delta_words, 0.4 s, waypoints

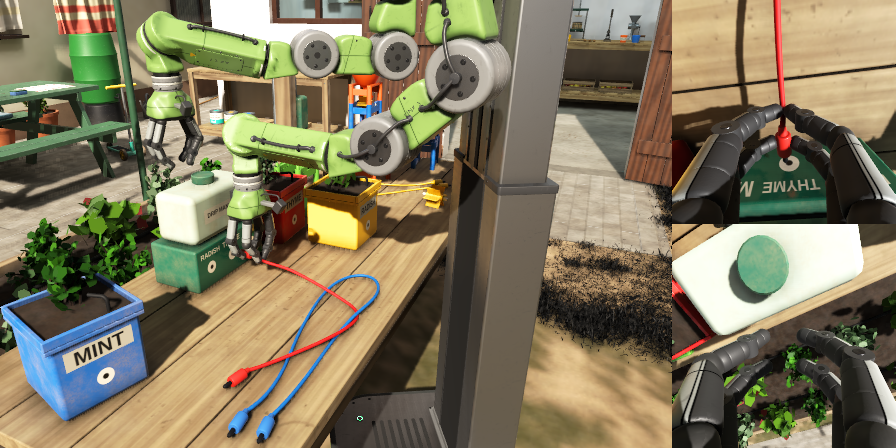R -349 305 1107, -1 100 2, -75 0 -66, 26, tips 18 -21 147, 18 21 146, -18 21 146, -18 -21 146. L -178 485 1006, 0 100 0, -56 0 -83, 0, tips 19 7 148, 18 -9 148, -18 -13 145, -18 14 145. Base. Camera 542, 0 38 92, 100 1 0

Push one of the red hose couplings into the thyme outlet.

R left 22 down 23 away 7 cw 30 open 1i500500500m500500500r500500500 L right 1 down 9 away 1 tipaway 0 close 1t500470480i500540472m500534479r500465479 B500500500
